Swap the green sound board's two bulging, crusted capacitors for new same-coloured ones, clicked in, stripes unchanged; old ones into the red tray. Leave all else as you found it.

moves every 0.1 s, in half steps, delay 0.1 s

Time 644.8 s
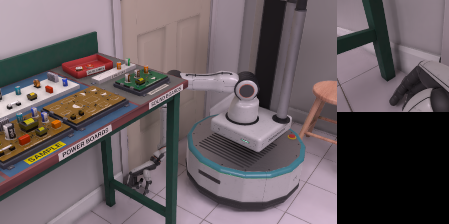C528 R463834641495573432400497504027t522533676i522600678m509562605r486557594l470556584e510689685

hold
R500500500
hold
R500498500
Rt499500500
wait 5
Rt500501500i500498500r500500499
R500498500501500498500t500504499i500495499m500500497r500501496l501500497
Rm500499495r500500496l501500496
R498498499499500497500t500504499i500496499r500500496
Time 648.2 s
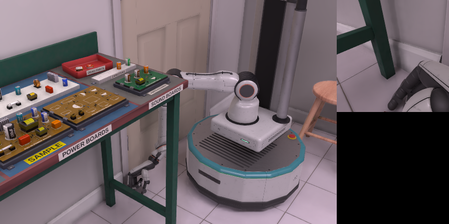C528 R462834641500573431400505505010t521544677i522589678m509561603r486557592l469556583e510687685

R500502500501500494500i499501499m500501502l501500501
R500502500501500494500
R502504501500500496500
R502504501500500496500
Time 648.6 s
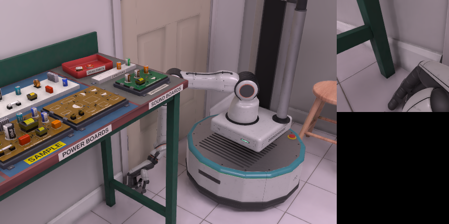C528 R462834641503573432400508504010t521544677i522589677m509562606r486557594l470556585e510686685

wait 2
Ri498501501
hold
R504504500502500501500
R504504500501500503500i498502501
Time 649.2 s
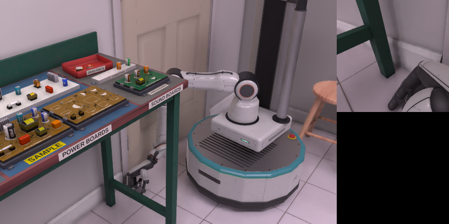C528 R462834641504573431400509504010t521544677i522588678m509562606r486557594l470556585e510686685

R504502500500500504500
R504502500500500504500
hold
R502502501502502501500i499502500
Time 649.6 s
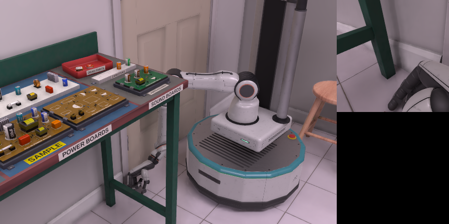C528 R462834641501573431400505504010t521544677i522589679m509562606r486557594l470556585e510687685

hold
R502502501500500500500t500505500i501494500
hold
Rt500505500i501493500
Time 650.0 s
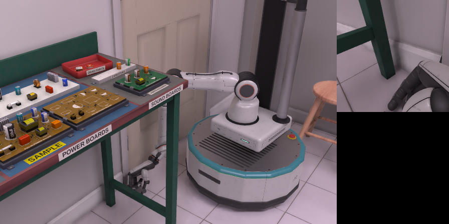C528 R462834641500573432400504504007t522546677i522587679m509562606r486557594l470556585e510687685

Rt500504500i501492499
Rt500504500i501492499
Rt499500500i500497499
Rt500504498i500495498m500500498r500500499l500500499
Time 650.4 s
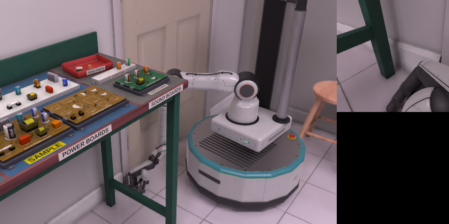C528 R463834641500573432400505504001t521549677i523581679m509562606r486557594l470556585e510687685

Rt501507498i501494498m500499495r500500496l500500496
Rt501507498l501500496
Rm500500495r500500496l501501496
Rm500500495r500500496l501501496
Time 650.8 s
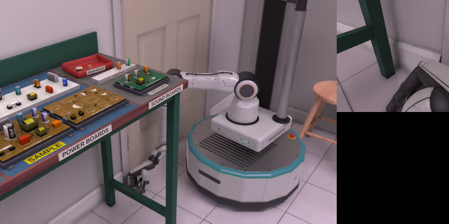C528 R463834641500573432400505504000t522550676i523580679m509561601r486557590l470556581e510687685

Rr500500496
Rm500500496r500501496l500501497
Rm500500496r499501496l500501497
hold
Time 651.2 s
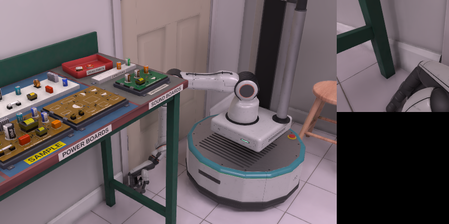C528 R463834641500573432400505504000t522550676i523580679m509562596r486557585l470558577e510687685

Rm500501497r499502498l500501498
hold
hold
Rr500502499
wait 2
R500496500
R500494500
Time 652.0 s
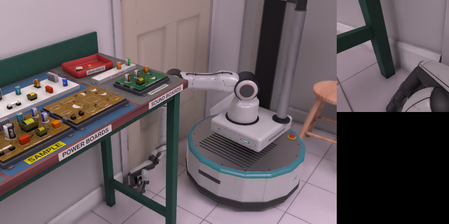C528 R463834641500573432400505504001t522550676i523580679m509563592r486560582l469559574e510687685

R500492500t501505499
R500492500t501503499i500498499m500500501r500499501l501499501
R498492499m500500503r500499502l501499502
R498492499t500502500i500499500r500499503l501499503
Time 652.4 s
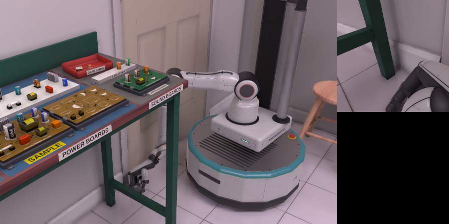C528 R463833641500573432400505504000t522552676i524578678m509563592r486560582l469559574e510686685

R500494500t499500500i500498500m500500503
Rt499500500
R500498500t499499501i500500501m500499510r500498509l500498508
Rt499502501i500498501
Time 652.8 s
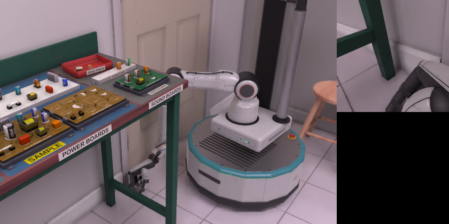C528 R463832641501573432400505504000t522553676i524576678m509563596r486559585l470557577e510685685

hold
Rt500505500
Rt500498500i498509501
Rt500491500i498515500
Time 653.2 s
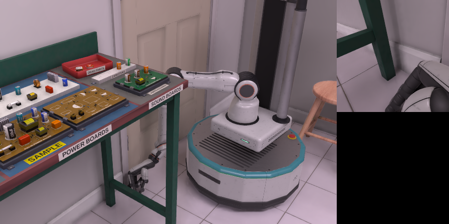C528 R463832641501573432400505504000t521555677i523575679m509562605r486557594l469556585e510685685

Rt500484499i498515497
Rt500488499i499509498
Rt500495500i500503500
hold
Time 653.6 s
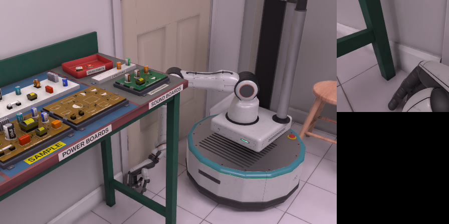C528 R463832641501573432400505504014t521541676i522590677m509562605r486557594l469556585e510685685

Rt500502501
hold
Rt500501500
hold
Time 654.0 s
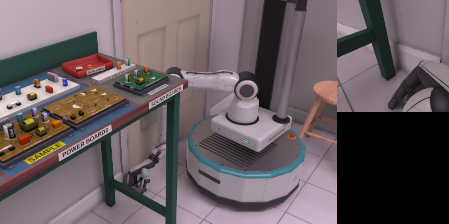C528 R463832641501573432400505504012t521543677i522590678m509562605r486557594l469556585e510685685

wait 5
R500502500
R500504500
R500504500
R500504500
R501504498
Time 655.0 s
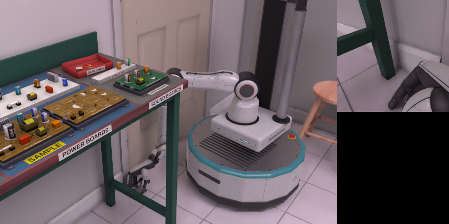C528 R463833641501573432400505504012t521543677i522590678m509562605r486557594l469556585e510686685

R501504498
hold
hold
Rt500501500i500499500
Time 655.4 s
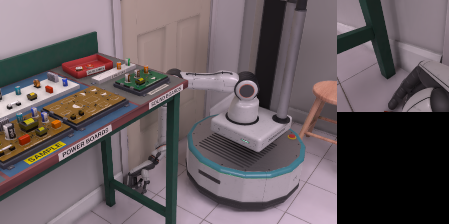C528 R463834641501573432400505504012t521543677i522590678m509562605r486557594l469556585e510687685

Rt500505500i500495500
hold
Rt500505500i500494500
Rt500505500i501494500
Rt500504500i501494500
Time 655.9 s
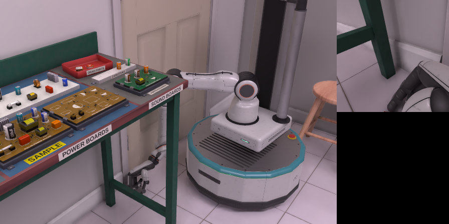C528 R463834641501573432400505504003t522549677i522584679m509562605r486557594l469556585e510687685

Rt500505500i501494500
Rt500503499i500497499l501500499
Rt500504498i500496498m500500497r500501497l501500497
Rm500499495r500500496l501500496
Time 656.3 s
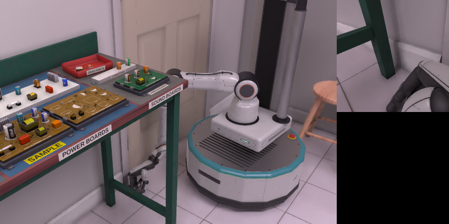C528 R463834641501573432400505504000t522550677i523582679m509562605r486557593l470556584e510687685

Rr500500496
Rm500500496r500500496l500501497
hold
Rm500501497r500501497l500501498
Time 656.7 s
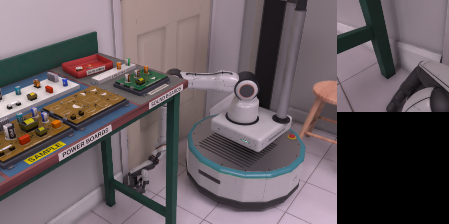C528 R463834641501573432400505504000t522550676i523581678m509562599r486557588l470556579e510687685

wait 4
R500498500500504500500
R502498501500506500500
R503498499501512503500
R503500499501518503500
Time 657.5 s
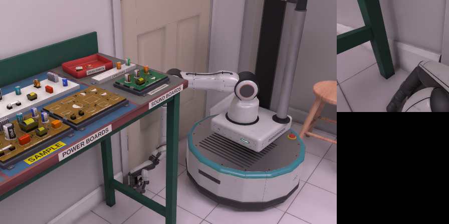C528 R463834641498573432400505508000t521550676i523581678m509562597r486558586l470557578e509687684

R502500496500522500500
R503500495500526500500
R505500496500528500500
R505500496500528500500
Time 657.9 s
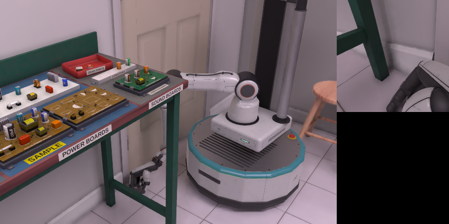C528 R462834640486573433403504525000t521550676i523581678m509562597r486558586l470557578e509686677

R503500495500528500500
R503500495500528500500
R503500495500528500500
R505500496500528500500
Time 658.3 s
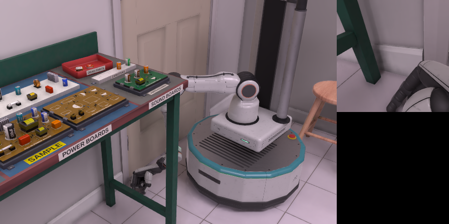C528 R462834640474573437409505542000t521550676i523581678m509562597r486558586l470557578e509686669

R503500495502528501500
R503500495502528501500
R503500495500528500500
R502500492499530502500
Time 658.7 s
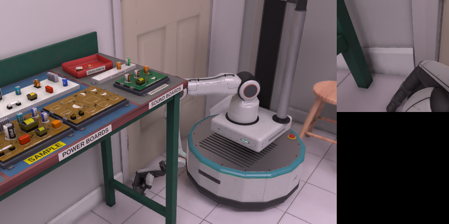C528 R462834640462573443420504560000t521550676i523581678m509562597r486558586l470557578e511686657

R502500492501528503500
R502500492502528501500
R501500494500528500500
R501500494500528500500
